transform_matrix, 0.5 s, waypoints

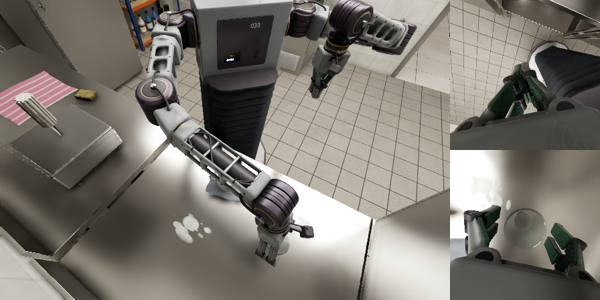R 780 -87 89, 19 17 -97, 65 -76 0, 94. L 371 190 250, 1 0 -100, -18 -98 0, 0. Camera 847 -264 705, -55 15 -82, 24 97 2
right matrix: 0.737 0.647 0.194 0.780 0.625 -0.762 0.168 -0.087 0.256 -0.003 -0.967 0.089; gripper: 0.094
left matrix: 0.984 -0.177 0.005 0.371 -0.177 -0.984 -0.004 0.190 0.006 0.003 -1.000 0.250; gripper: 0.000

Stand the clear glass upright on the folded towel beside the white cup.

right matrix: 0.736 0.647 0.196 0.784 0.624 -0.762 0.173 -0.084 0.261 -0.005 -0.965 0.066; gripper: 0.092
left matrix: 0.984 -0.177 0.005 0.370 -0.177 -0.984 -0.004 0.190 0.006 0.003 -1.000 0.250
